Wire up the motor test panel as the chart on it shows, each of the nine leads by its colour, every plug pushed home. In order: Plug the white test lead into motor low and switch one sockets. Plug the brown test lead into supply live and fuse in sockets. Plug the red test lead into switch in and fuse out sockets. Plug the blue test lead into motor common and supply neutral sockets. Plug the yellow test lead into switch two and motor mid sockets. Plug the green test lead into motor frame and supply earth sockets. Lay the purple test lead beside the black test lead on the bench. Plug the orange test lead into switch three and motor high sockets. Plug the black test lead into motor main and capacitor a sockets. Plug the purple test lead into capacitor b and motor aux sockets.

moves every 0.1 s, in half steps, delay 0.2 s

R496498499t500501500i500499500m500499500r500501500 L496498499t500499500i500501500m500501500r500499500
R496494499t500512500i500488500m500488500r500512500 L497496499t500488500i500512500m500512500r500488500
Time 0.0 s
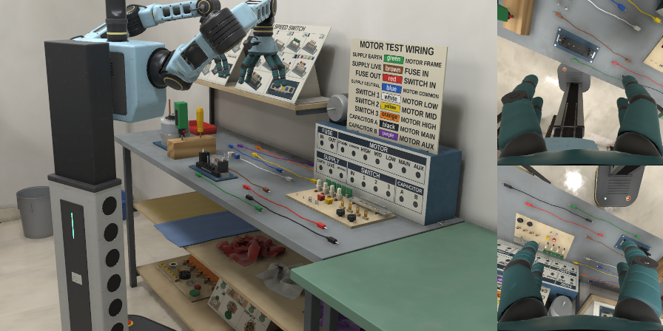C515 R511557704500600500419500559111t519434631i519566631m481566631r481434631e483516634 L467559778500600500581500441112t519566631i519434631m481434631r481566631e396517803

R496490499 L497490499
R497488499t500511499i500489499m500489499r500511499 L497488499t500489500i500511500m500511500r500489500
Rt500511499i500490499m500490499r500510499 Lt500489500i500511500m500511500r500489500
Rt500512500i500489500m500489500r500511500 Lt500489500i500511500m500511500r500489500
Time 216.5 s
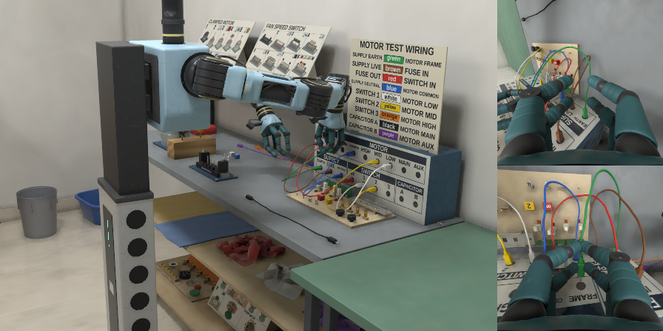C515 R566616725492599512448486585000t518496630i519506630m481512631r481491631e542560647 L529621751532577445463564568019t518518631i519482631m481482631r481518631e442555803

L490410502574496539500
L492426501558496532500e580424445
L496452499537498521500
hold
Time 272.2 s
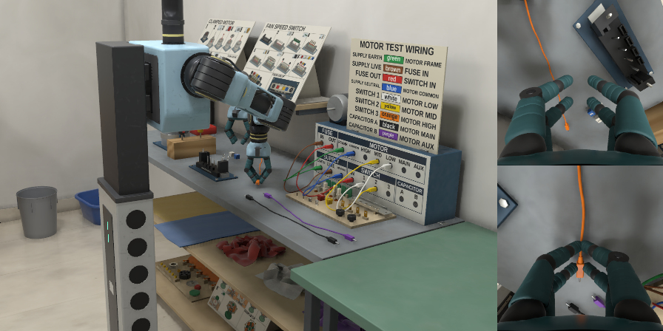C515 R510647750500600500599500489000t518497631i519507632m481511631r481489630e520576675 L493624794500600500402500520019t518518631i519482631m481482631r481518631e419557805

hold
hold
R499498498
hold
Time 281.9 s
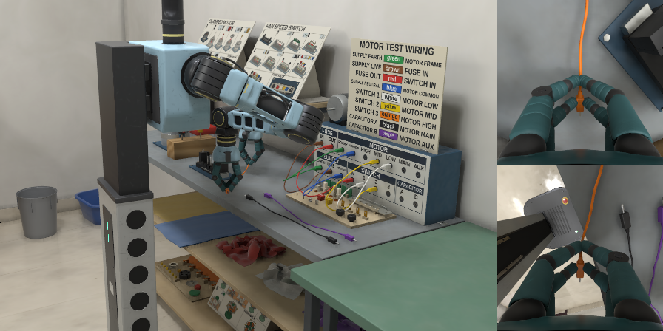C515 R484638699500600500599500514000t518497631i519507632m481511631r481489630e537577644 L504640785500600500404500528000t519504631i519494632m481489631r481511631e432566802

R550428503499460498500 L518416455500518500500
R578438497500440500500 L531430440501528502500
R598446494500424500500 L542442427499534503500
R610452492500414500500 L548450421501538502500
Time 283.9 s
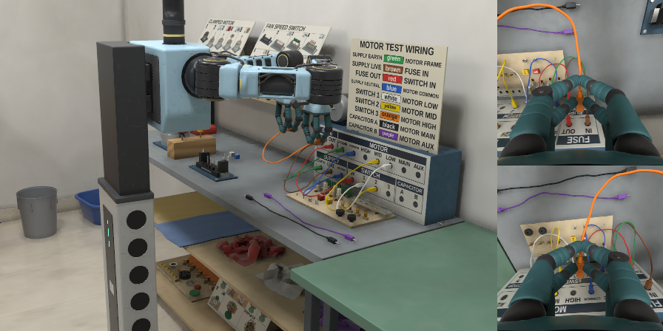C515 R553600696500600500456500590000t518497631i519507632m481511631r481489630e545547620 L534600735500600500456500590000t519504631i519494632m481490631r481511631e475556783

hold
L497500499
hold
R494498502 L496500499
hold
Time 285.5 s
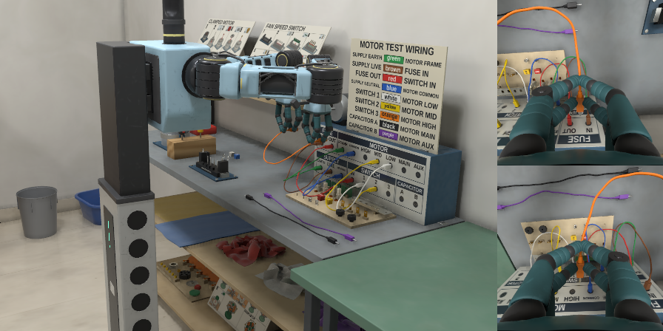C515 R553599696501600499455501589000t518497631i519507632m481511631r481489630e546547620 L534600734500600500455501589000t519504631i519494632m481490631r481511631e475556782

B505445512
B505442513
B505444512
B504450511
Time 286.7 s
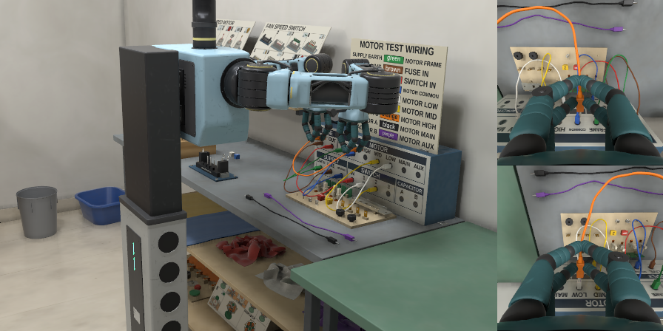C515 R574599668500600500449500586000t518497631i519507632m481511631r481489630e573547591 L553600704500600500450500586000t519504631i519494632m481490631r481511631e491556748

hold
hold
hold
hold
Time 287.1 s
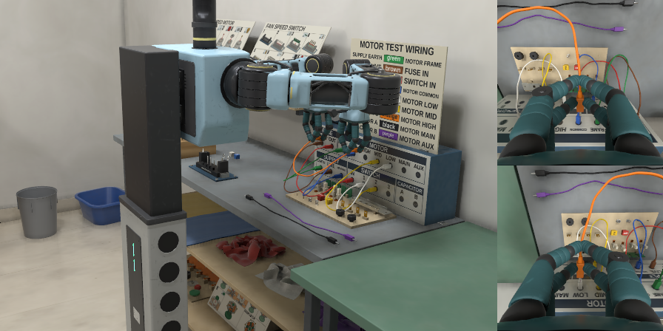C515 R575600667500600500449500586000t518497631i519507632m481511631r481489630e573547590 L553600703500600500450500586000t519504631i519494632m481490631r481511631e491556748

hold
hold
hold
hold
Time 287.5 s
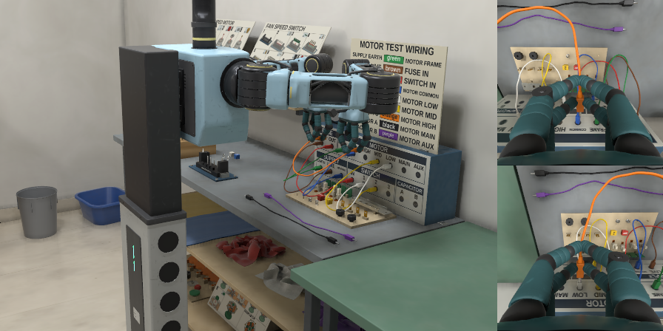C515 R575600667500600500449500586000t518497631i519507632m481511631r481489630e573547590 L553600704500600500450500586000t519504631i519494632m481490631r481511631e491556748

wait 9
R502514495515500505500
R509530490531500514500 L500500500
R517550483551500524500 L503500501500502500500
R523564477567500531500
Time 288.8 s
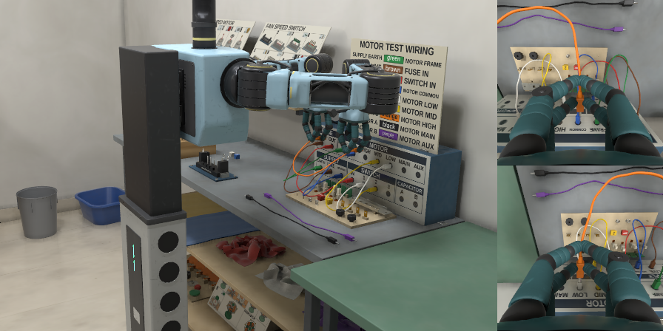C515 R575600667500600501449499586000t518497631i519507632m481511631r481489630e573548590 L553600704500600500450500586000t519504631i519494632m481490631r481511631e491556748

R527574473576502534500 L503500501
R528582473579502535500 L503498501
R530594478568504529500
R531604487555504523500 L501500504
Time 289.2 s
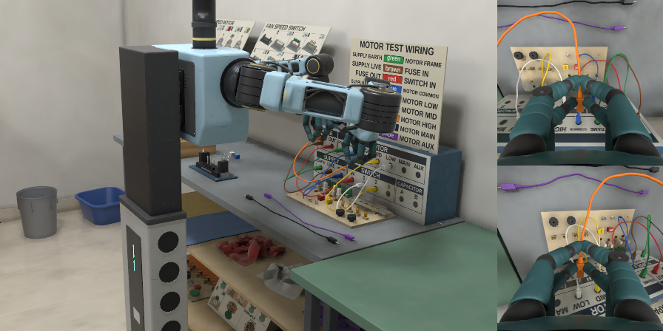C515 R578610665484593533452463580000t518497631i519507632m481511631r481490630e568556572 L554600704500600500450500587000t519504631i519494632m481490631r481511631e492556748

R538604505537502514500e490554514
R547596524522502507500 L499500503500502500500
R554574542
R556558554504502501500
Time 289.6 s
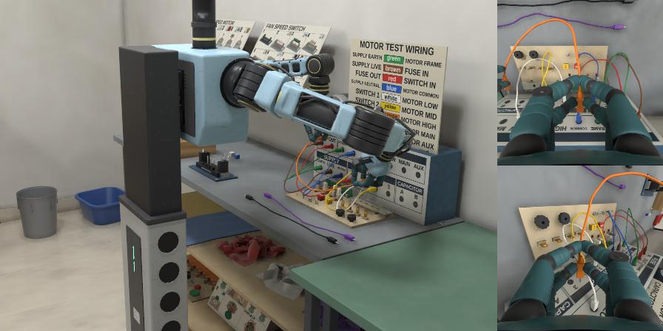C515 R583625663471574561461433563000t518497631i519507632m481511631r481489630e562565565 L555600704500600500450500587000t519504631i519494632m481490631r481511631e492556747

R546542558
R535534555
R523526545
R512518534
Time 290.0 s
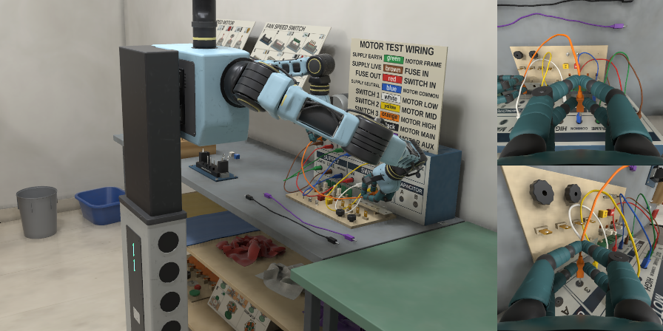C515 R592636671470570565463429559000t518497631i519507632m481511631r481489630e565572577 L555600704500600500451500587000t519504631i519494632m481490631r481511631e492555747

R505510519
hold
L498500501
hold
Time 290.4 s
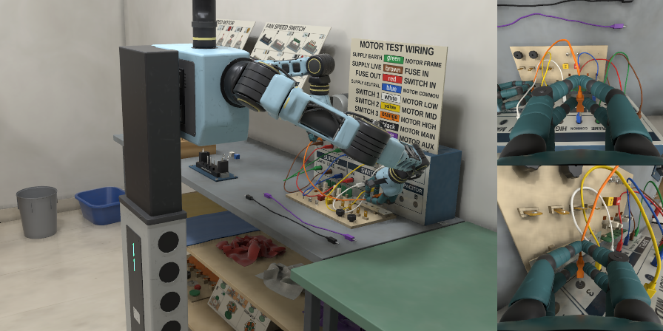C515 R595640677470570565463429560000t518497631i519507632m481511631r481489630e565575585 L555600704500600500451500587000t519504631i519494632m481490631r481511631e492555747

hold
Lt500474482
hold
hold
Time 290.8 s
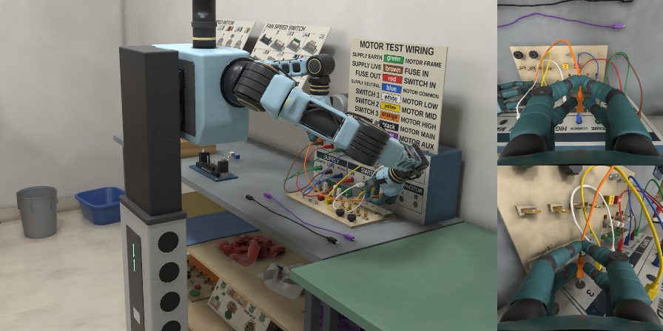C515 R595640677470570565463429560000t518497631i519507632m481511631r481489630e565575586 L555600704500600500451500587000t519503631i519494632m481490631r481511631e492555747

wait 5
R502500506
R505500509499498498500
R510500511
R512498509
R510494505
R506492500
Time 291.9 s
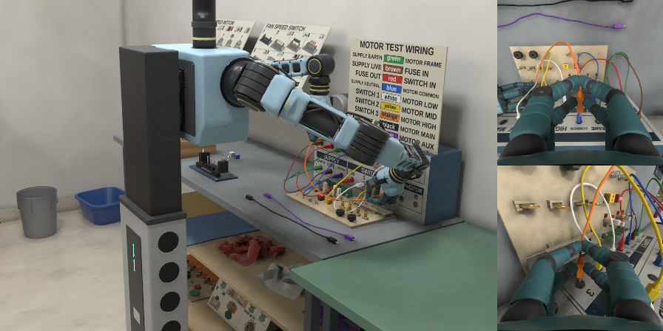C515 R596640678470570565462429560000t518497631i519507632m481511631r481489630e565576588 L555600704500600500451500587000t519503631i519494632m481490631r481511631e492555747

R506494498
R504494501
R503496501
hold
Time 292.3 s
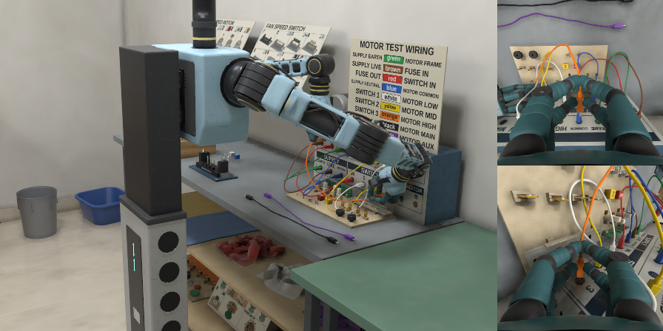C515 R598640679470571564462429560000t518498631i519507632m481511631r481489630e566575589 L555600704500600500451500587000t519503631i519494632m481490631r481511631e492555747

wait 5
R501498502
R506498504
R512498509
R517498513499500498500
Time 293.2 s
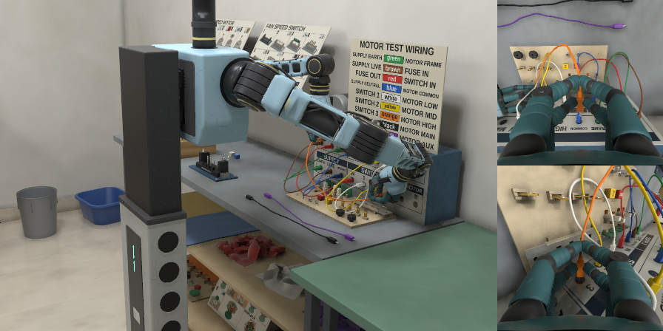C515 R598640679470571564462429560000t518498631i519507632m481511631r481489630e566575590 L555600704500600500451500587000t519503631i519494632m481490631r481511631e492555747

R520498514
R519498512
hold
hold
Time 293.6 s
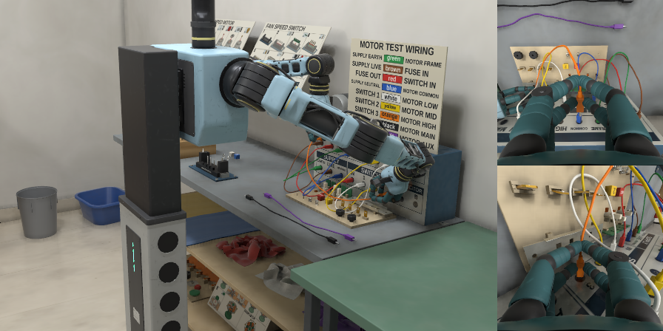C515 R600640680469571564461430560000t518498631i519507632m481511631r481489630e566576593 L554600704500600500451500587000t519503631i519494632m481490631r481511631e492555747

hold
hold
hold
hold
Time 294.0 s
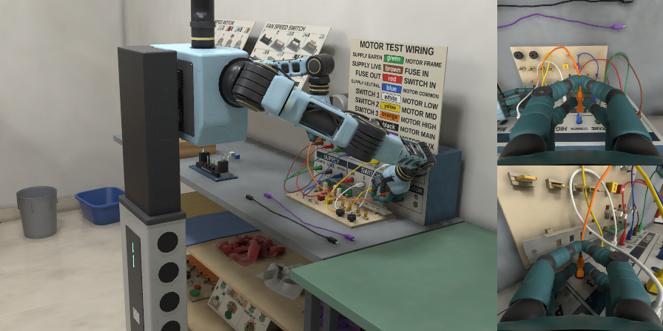C515 R601640680470571564461430560000t518498631i519507632m481511631r481490630e566576595 L554600704500600500451500587000t519503631i519494632m481490631r481511631e492555747

hold
R503498503
R499498503t500520486i500468477m500469480r500530481
Rt500503495i500488491m500486493r500513493
R498498501t500488500i500507499m500503500r500496500 L503500501
R495492491t500485501i500512500m500507501r500493501 L523510494495500498500
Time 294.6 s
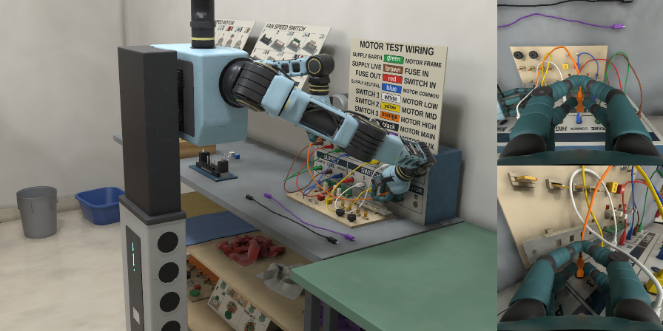C515 R601640680470571564461430560000t518497631i519507632m481511631r481489630e566576594 L555600704500600500451500587000t519503631i519494632m481490631r481511631e492555747

R488484479t500485501i500511501m500508500r500492501 L551520488491500493500
R476472458t500493501m500506500e503482437 L583536483486500490500
R461462440t500499500m500502500r500498500e499474415 L601548480483500487500
R444458427e490468397 L600556487485500488500
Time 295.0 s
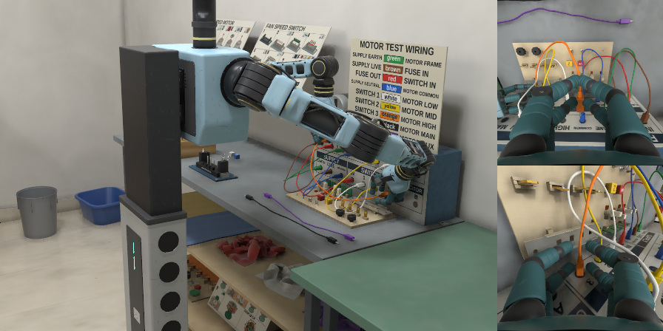C515 R600639679471571564461430560018t518481631i519516631m481517631r481482631e566575591 L560602704501600497451503587000t519503631i519494632m481490631r481511631e494556746

R427456422e482464392 L586556497490500491500
R419450429490500497500r500501500 L562548505495500493500
R420438437478498493500 L540538511
R438416452456498484500 L520524510
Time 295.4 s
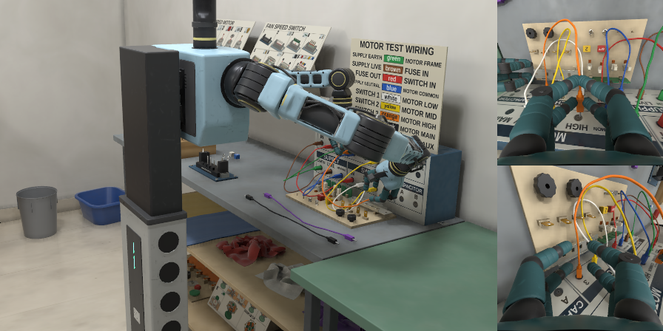C515 R592632667472571564461430560019t518482631i519518631m481518631r481481631e565570575 L576611701505599489452512587000t519503631i519494632m481490631r481511631e500559736

R459396464435498474500 L509514507
R480382473422500467500
R494378477416502462500 L501502502499500498500
R500388481423502464500
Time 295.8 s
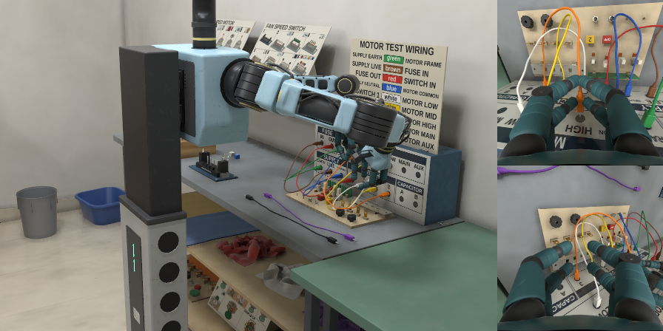C515 R582619658479587544455451575019t518482631i519518631m481518631r481482631e563560564 L580615702507599489452513587000t519503631i519494632m481490631r481511631e503561732

R502408487436502470500
R499440492458502479500
hold
L496498499
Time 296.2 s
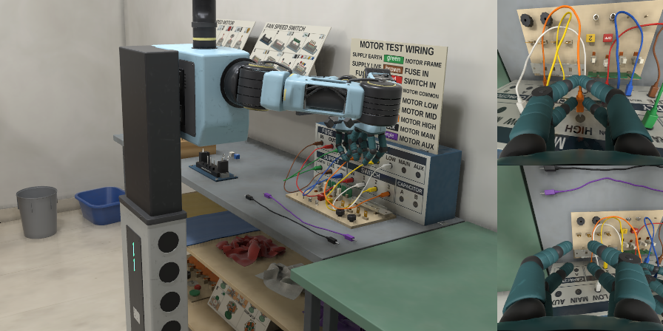C515 R583602655497600506450493586019t518482631i519518631m481518631r481482631e569551575 L581616703507599488452514587000t519503631i519494632m481490631r481511631e503561731

hold
hold
hold
hold
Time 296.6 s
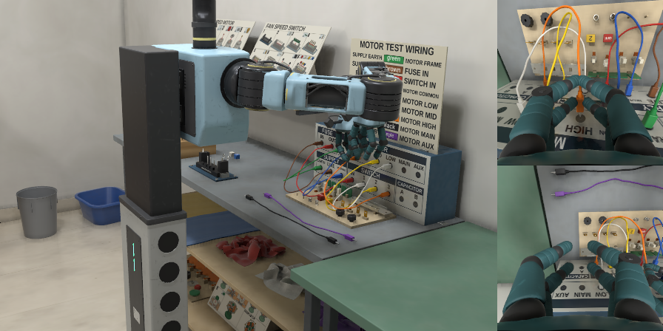C515 R583600654501600500451500587019t518482631i519518631m481518631r481482631e571549578 L581616702507599488452514587000t519503631i519494632m481490631r481511631e503561732

L496498501
hold
L496496501
hold
L496498501
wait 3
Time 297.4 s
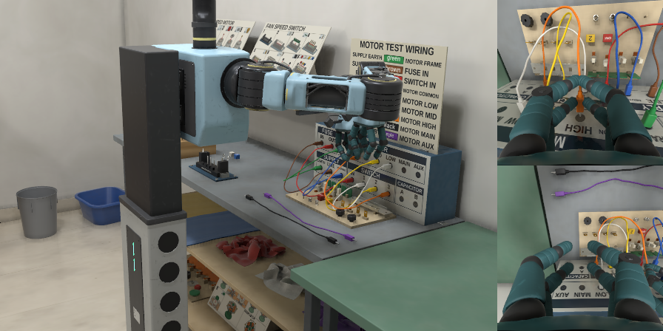C515 R583600654501600500451500587019t518482631i519518631m481518631r481482631e571549579 L581615703507599488452514587000t519503631i519494632m481490631r481511631e503561732

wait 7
L498502501
L500504500498498501500
L503504503
L508502504
L509500507
L510500509
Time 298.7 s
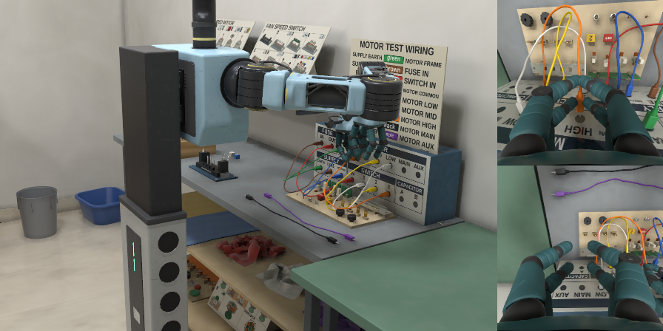C515 R583600654501600500451500587019t518482631i519518631m481518631r481482631e571549579 L581616703507599488451514586000t519503631i519494632m481490631r481511631e503561731

L509498507
L506498506
L504498505
L501498504
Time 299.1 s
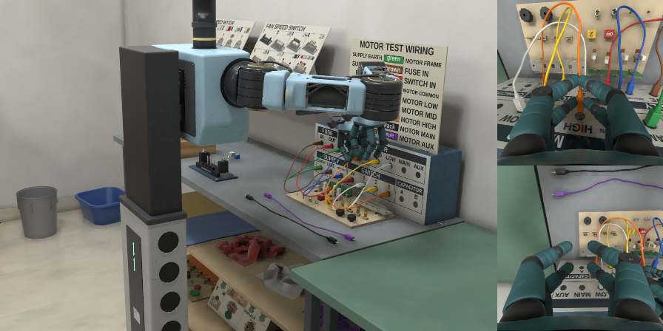C515 R583600654501600500451500587019t518482631i519518631m481518631r481482631e571549579 L583616704507599487451514586000t519503631i519494632m481490631r481511631e504560729

hold
hold
L505500507
R498498501 L510502509500500500500
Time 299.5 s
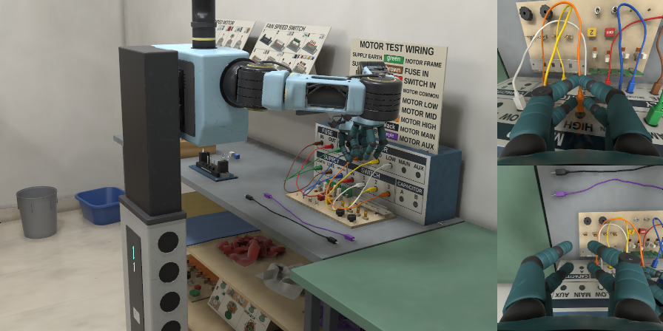C515 R583600654501600500451500587019t518482631i519518631m481518631r481482631e571549579 L584616704507599487451514586000t519503631i519494632m481490631r481511631e505560728

L517502513
L519500512
L517500513
hold
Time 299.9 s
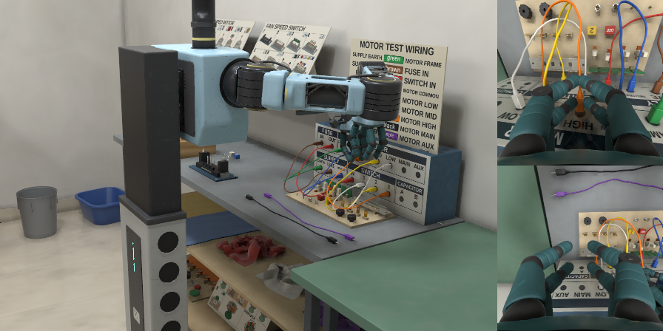C515 R583600654501600500451500587019t518482631i519518631m481518631r481482631e571549579 L585617705506599487451514586000t519503631i519494632m481490631r481511631e506560726

hold
hold
hold
L501500504t500477485i500535473m500533477r500466477
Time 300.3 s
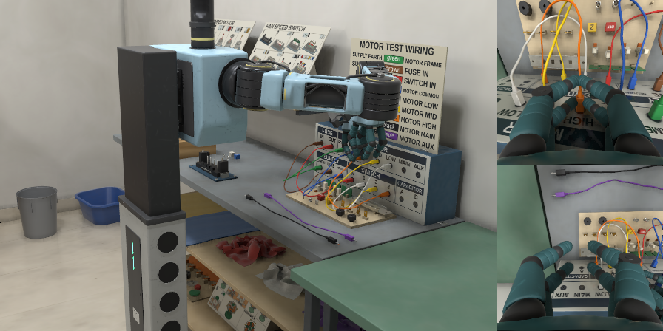C515 R582600654501600500451500587019t518482631i519518631m481518631r481482631e571549579 L586616705506599487451514586000t519503631i519494632m481490631r481511631e507559723

L497500503t500491493i500519487m500519489r500481489
L496500501t500508499i500497497m500500498r500500498
R497502499500502500500 L496498501t500514501i500488500m500493501r500507501
R491508486500516500500 L489490500t500513501i500488501m500492501r500507501
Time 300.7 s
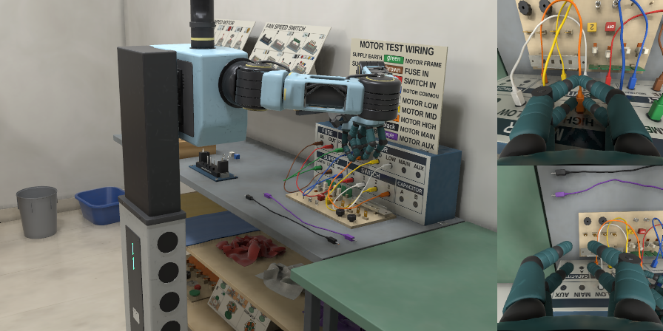C515 R583600654501600500451500587019t518482631i519518631m481518631r481482631e571549579 L586616705506599487451514586000t519504631i519494631m481489631r481511631e507559724

R482518473500534500500 L478478493t500508501m500492501r500507501
R470530451500556500500e485502452 L459462487500496500500m500497500r500503500
R462542437500576500500 L442452481501490502500
R459548428500588500500 L420452480499474504500m500501500r500499500e462498565
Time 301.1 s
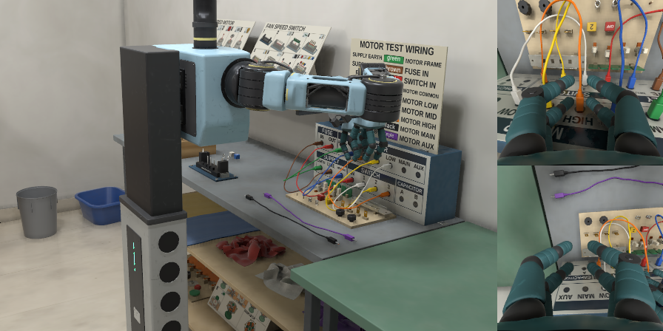C515 R583601652500600500457500590019t518482631i519518631m481518631r481482631e570549577 L586615705507599487451514586017t519518631i519484631m481482631r481518631e506559727

R459552421499594503500 L401462480499456509500e453498570
R458554419499596503500 L383478483500434511500
R458556419499598503500 L371490485501418515500
R456554420500598500500 L365496485501408515500
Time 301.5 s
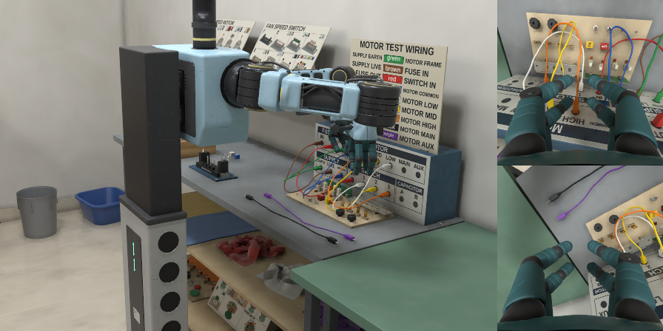C515 R577609641501600500501500600019t518482631i519518631m481518631r481482631e566550566 L575608702507599489441513580019t519518631i519482631m481481631r481518631e500559737

R457552422500596500500 L364498483501404515500
R462548429500586500500 L364500483501404515500
R467540439498574501500 L364504483502402512500
R476528458499552503500 L365516485502404512500
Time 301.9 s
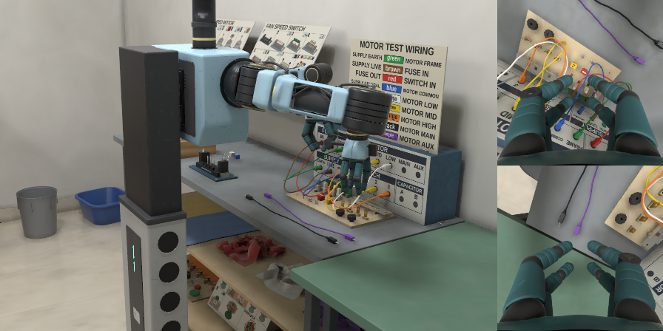C515 R570618628500600500554500584019t518482631i519518631m481518631r481482631e558551553 L554607699506600493410508543019t519518631i519482631m481482631r481518631e489562748

R484516474498532501500 L367532486504404511500
R491508488500516500500 L374558486503410509500
L380578486503414509500e440540515
L397584486503428508500
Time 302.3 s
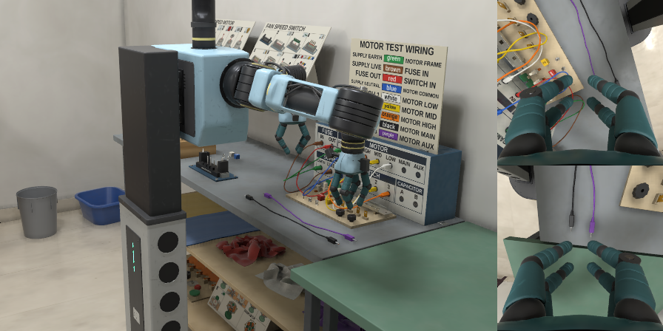C515 R566624620500600500580500560019t518482631i519518631m481518631r481482631e552551547 L532609697504600496401503490020t519518631i519482631m481482631r481518631e479566754

L419572489504444505500
L449546493501464504500
L473524497501482502500
hold
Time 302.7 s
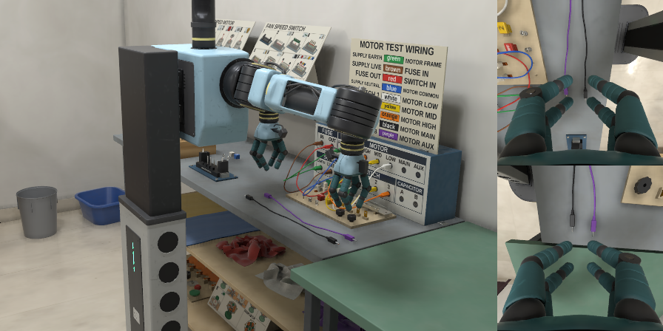C515 R565624619500600500582500558019t518482631i519518631m481518631r481482631e551551546 L515621695501600499414500449020t519518631i519482631m481482631r481518631e469573756

hold
hold
hold
hold
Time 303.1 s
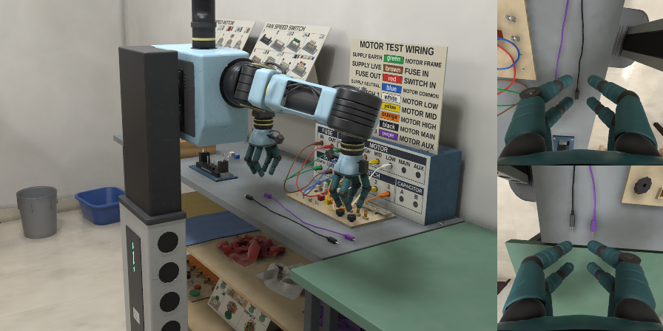C515 R566624619500600500581500558019t518482631i519518631m481518631r481482631e551551546 L512624694500600500418500442020t519518631i519482631m481482631r481518631e467575756

hold
hold
L500500500
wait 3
B500501499
B499510495
B497525488
B496539481
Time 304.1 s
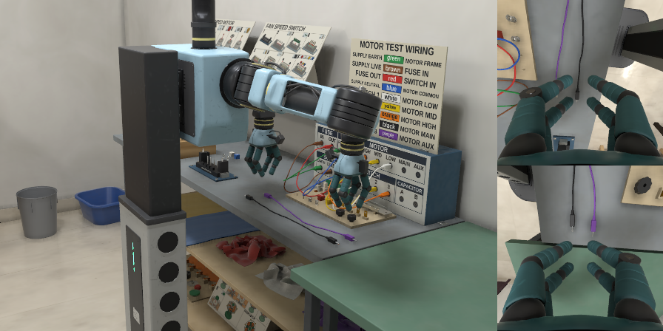C515 R565624619500600500582500558019t518482631i519518631m481518631r481482631e551551546 L512624694500600500418500442020t519518631i519482631m481482631r481518631e468575756

B496545478
B496541480
B497528486
L505498490
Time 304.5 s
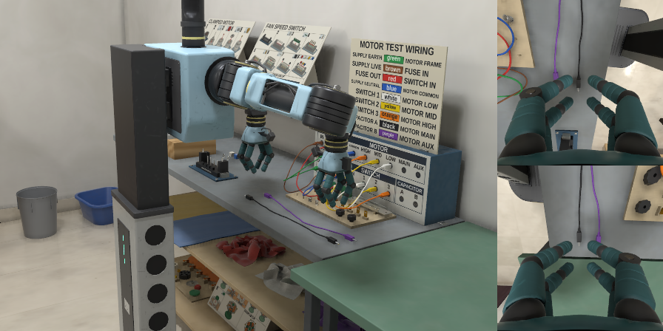C515 R554624627500600500584500554019t518482631i519518631m481518631r481482631e539551553 L505624705500600499415500447020t519518631i519482631m481482631r481518631e465574767

hold
hold
hold
hold
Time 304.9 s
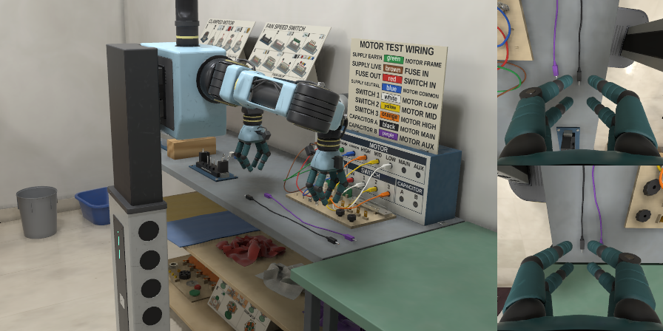C515 R552624628500600500585500552019t518482631i519518631m481518631r481482631e532551557 L504624707500600500414500448020t519518631i519482631m481482631r481518631e465575772

hold
hold
hold
R501520497 L501518497
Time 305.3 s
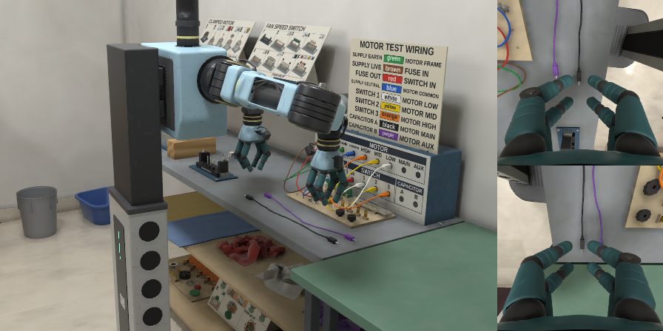C515 R552624629500600500585500552019t518482631i519518631m481518631r481482631e533551557 L504624708500600500415500448020t519518631i519482631m481482631r481518631e464575772

R502540499 L501540497
R504568499 L502568499
R506584498 L503586497
R506592498 L504592499
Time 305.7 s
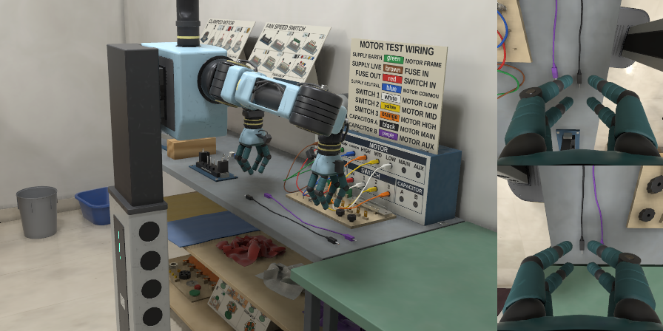C515 R553628628500600500585500552019t518482631i519518631m481518631r481482631e533552557 L505628707500600500415500448020t519518631i519482631m481482631r481518631e464575772

R503590497 L501590497
R501578497 L498578501
R497564499 L498564501
R498546501 L498546501
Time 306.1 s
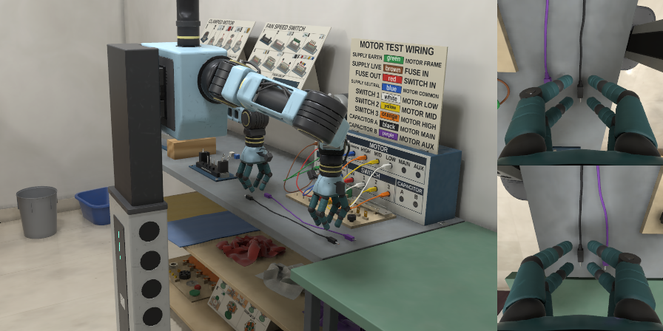C515 R554643628499600500585501552019t518482631i519518631m481518631r481482631e536556560 L506643707499600500415499448020t519518631i519482631m481482631r481518631e463581770

R496530501 L497532499
R498516501
hold
hold
